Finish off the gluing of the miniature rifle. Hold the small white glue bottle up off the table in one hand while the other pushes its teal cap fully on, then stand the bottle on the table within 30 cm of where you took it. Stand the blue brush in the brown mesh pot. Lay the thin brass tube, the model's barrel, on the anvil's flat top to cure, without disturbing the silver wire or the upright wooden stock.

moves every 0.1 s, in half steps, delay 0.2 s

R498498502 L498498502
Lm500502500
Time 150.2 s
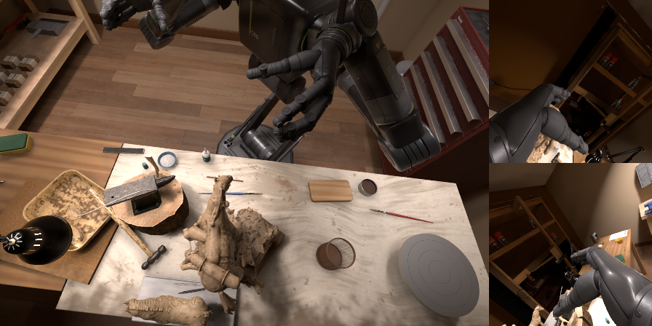C562 R444580377503525403402484493096t515488623i521606624m504606625r487607622l472604602e427635451 L511565313409523466469514594096t515512623i521394624m504394625r487393622l472396602e599608325

Li498500500m500519499r500511501l500502501
Li496500500m500544485r500542494l502524507
Li495500500m502554462r502563467l506554496
Lm502539457r503549448l507560468
Li498500500m502516470l505537455
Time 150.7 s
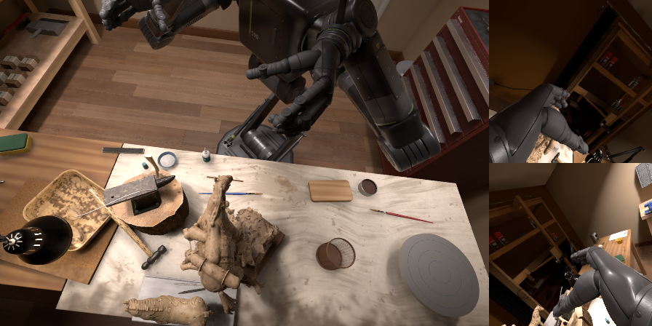C562 R444580377503525403402484493096t515488623i521606624m504606625r487607622l472604602e427634451 L511565313409523466469513594085t515512623i518395624m504429616r487425619l473412608e599608324

Ll501510466
Lm500501494l500500486
Li500501500m500500496r500500495l500499494
R504502499502498502500t500506501i500494501m500494500r500494500l500496502 L499500506502502500500t500494501i500506501m500500497
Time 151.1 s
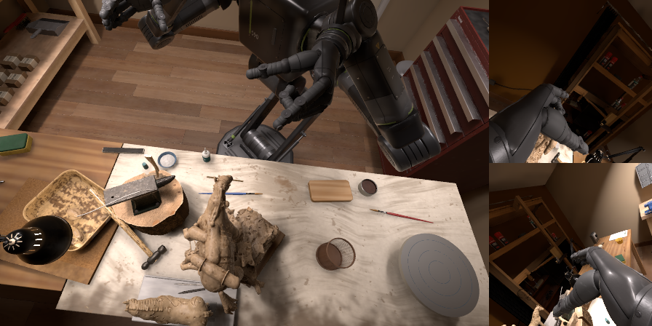C562 R444580377503525403402484493096t515488623i521606624m504606625r487607622l472604602e427634451 L511565313409523466469513594072t515512623i515395624m506456578r490460571l479462564e599608324

R507506495505496505500t500511501i500489501m500488500r500488500l500491504 L495502511508504501500t500489501i500511501
R516512486512490512500t500511501i500488501m500488500r500488500 L488508518516508502500t500488501i500514501
R525520476519486520500t500512500i500488500m500488500r500488500 L483512525526514500500t500487500i500514500
R536532467526478529500t500512500i500489500m500488500r500488500l501495503 L476522534536520501500t500488500i500513500
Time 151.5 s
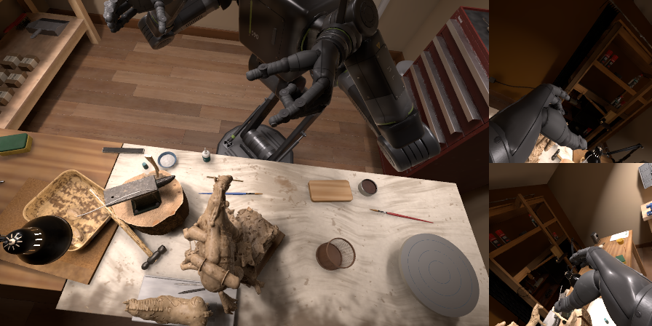C562 R445581376504527404402482491085t515496624i521596626m504597625r488597622l472598605e427634451 L511565314408524469470510595058t515504624i515404625m506456574r490460566l479461560e599608324

R544542457533472534500t500512500i500490500m500488500r500488500l501490503 L471528540547524501500t500487500i500512500
R550550455538468539500t500506500i500498500m500498500r500495500l500490502e492476499 L466534545553526503500t500489500i500505500
R552552456538466541500t501521498i500490499m500495499r500496500l500491501e492472497 L464534547555528502500t500496500i500504500
R551558460536466543500t500502500i500496500m500497500e492474497 L465536549557528502500t500498500
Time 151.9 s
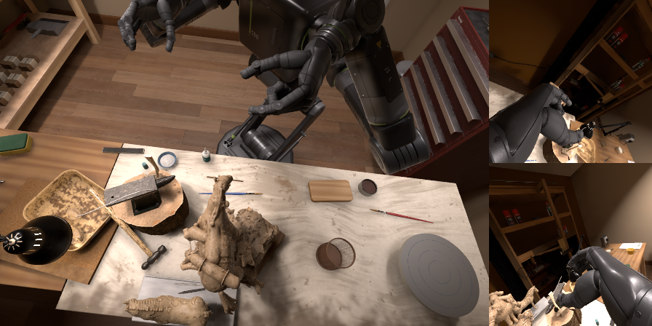C562 R453589369511547412410467471057t515511624i521583626m504583625r488583622l473588609e426632451 L506571321405528489484484597035t515488624i515421625m506456574r490460566l479461560e593609322

R550562465536464543500t501510499i500493500m500494500 L465536549557530502500t500502500i499500500
R548566469536462543500t499493500i500502500m500499500 L464540547555528504500t500490499i500510499m500500499r500499499l500499499
R546564471534460542500 L466542545553526507500t500498500i500501500m500501500r500499500l501500500
R545566475532460540500m500501500 L471554538544522512500t500491499i501508499m500500499r500500499l500500499
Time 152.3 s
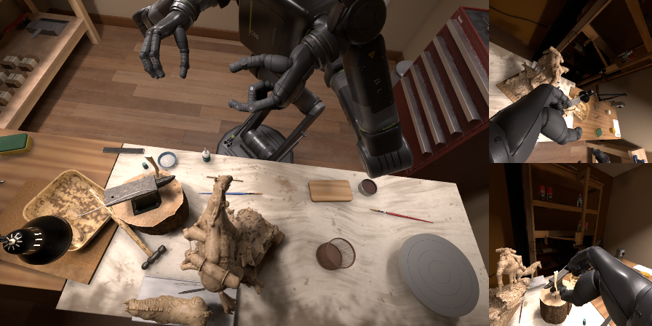C562 R463601361512570430432454442042t516521624i521576625m504579625r488580622l473582609e425627450 L499578331405525517502449586031t515485624i515423625m506456574r490460566l479461560e587613321

R540566480530462538500 L476564528535516519500t500502500i500496500m500500501r500500501l500500501
R535564487527464537500 L482574517524508527500e512630545
R529560490525466533500 L489580506513500535500e484670571
R525556492522466529500 L492586497507492537500e470692601
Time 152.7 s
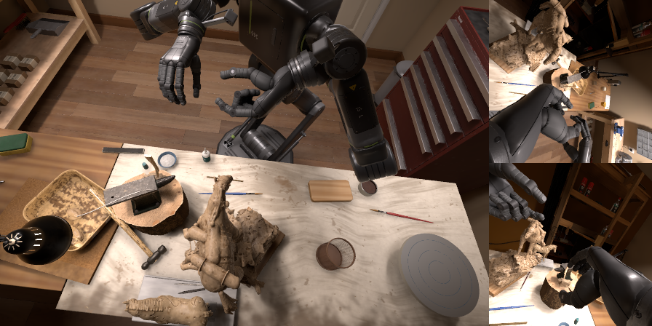C562 R471616357507586450463455419050t515515624i521579625m504580625r488580622l473582609e425624448 L493589338407508535519428567023t515480624i516427625m506457574r490460566l479461560e587625323

R522558495522466529500 L493594493504488540500e487688639
R520558497521464531500 L494600489502484544500l500500499
R518564497523462531500 L496610486499482549500
R518572499523456533500 L496618484499480553500
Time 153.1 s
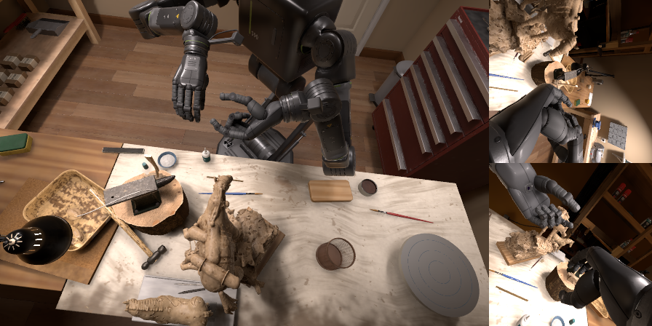C562 R475628355497593464492464407050t515515624i521579625m504580625r488580622l473582609e425622447 L492605337407482531535432564027t515482624i515424625m506457575r490460567l478461560e584659341

R514580502525454535500e503488492 L494620485499480553500e526566708
R508584503523452535500e503490493 L494608487499482549500e537524648
R503586504521454531500e503496493 L496586486498484541500e536502584
R501588504518462524500 L498560488498486529500e522498539
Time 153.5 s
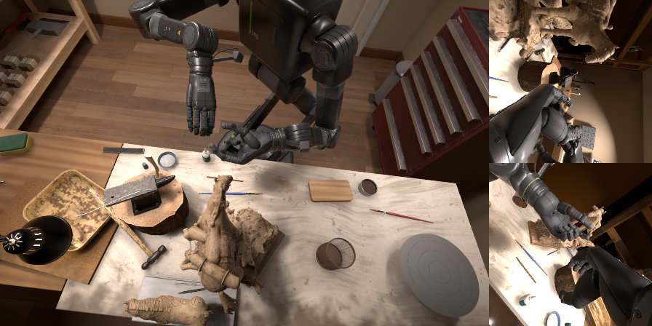C562 R478643356484596477527482405050t515515624i521579625m504580625r488580622l473582609e425620445 L491626333415451520548447570027t515482624i515424625m506457575r490460567l478461559e587682383

R499586504515470518500 L499538492500490516500e507500521
R497576505510480511500 L498516498e501500510
R497560505503488506500 Le500500502
R498542502500496502500 L498498502
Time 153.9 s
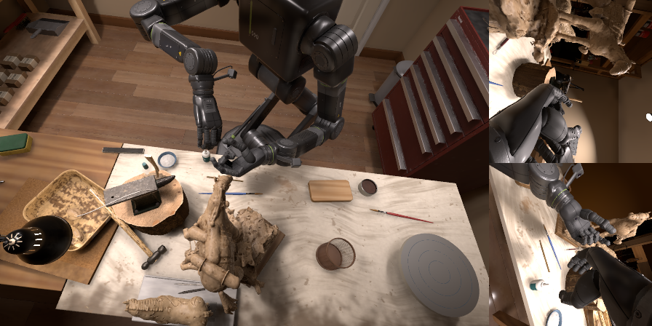C562 R478660356473595483551499414050t515515624i521579625m504580625r488580622l473582609e426621444 L491637330424436514551456574027t515482624i515424625m506457575r490460567l478461559e592683394

R498528502
hold
R498504502
L498498502
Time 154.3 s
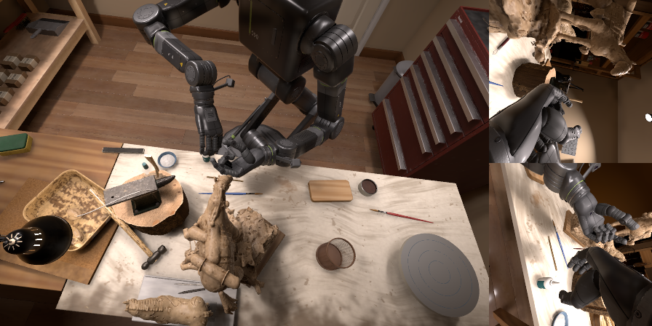C562 R478668356472595483554500416050t515515624i521579625m504580625r488580622l473582609e427625444 L491637330424436514551456574027t515482624i515424625m506457575r490460567l478461559e592683395

hold
hold
hold
R500496502 L498498502
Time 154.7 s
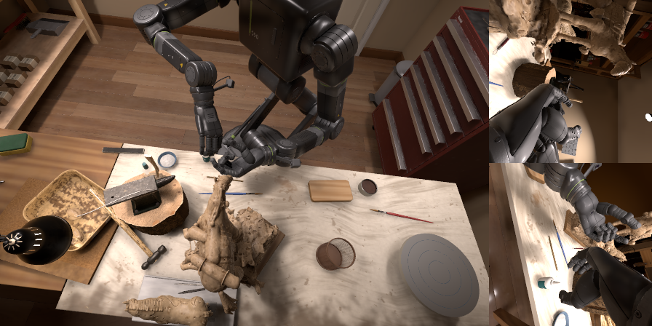C562 R478668356472595483553500415050t515515624i521579625m504580625r488580622l473582609e427625444 L491637330424437514551456574027t515482624i515424625m506457575r490460567l478461559e592683395

R498496502 L499496504
R498496502
hold
hold
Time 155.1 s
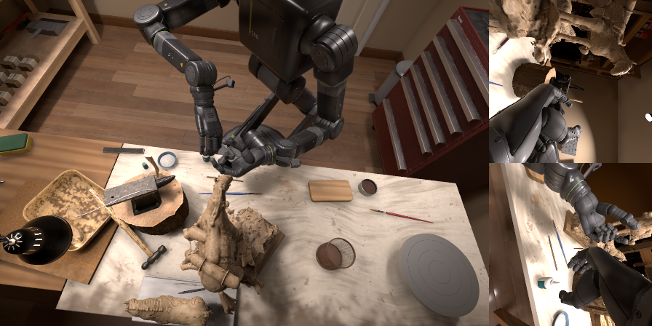C562 R478668356472595483553500415050t515515624i521579625m504580625r488580622l473582609e427625444 L491637331424437514551456574027t515482624i515424625m506457575r490460567l478461559e592683395

R499510504t500501500r500498500l500498500
R497526507t501507500i500497500m500499500
R495550511t500502500i500498500m500498500r500498500
R493562511t500506500i500497500
